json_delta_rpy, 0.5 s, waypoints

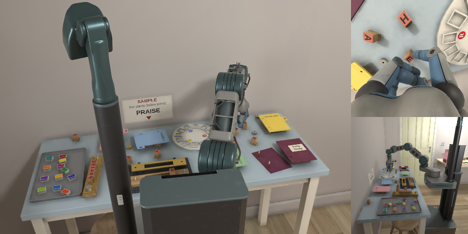R 629 -307 48, 0 0 -100, 92 38 0, 0, tips 0 22 129, 25 0 158, 0 -17 95, -25 0 158. Base. Camera -686 68 920, 85 -6 -52, -10 -99 -4

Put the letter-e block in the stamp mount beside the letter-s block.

{"arm": {"position": {"x": 0.0, "y": 0.7, "z": -14.1}, "rotation": {"roll": 0.0, "pitch": -0.1, "yaw": 0.0}, "thumb": {"thumb_x": 0.0, "thumb_y": 3.7, "thumb_z": -3.8}, "index": {"index_x": -3.0, "index_y": 0.0, "index_z": 0.0}, "middle": {"middle_x": 0.0, "middle_y": -2.7, "middle_z": -0.1}, "ring": {"ring_x": 3.0, "ring_y": 0.0, "ring_z": 0.0}}}
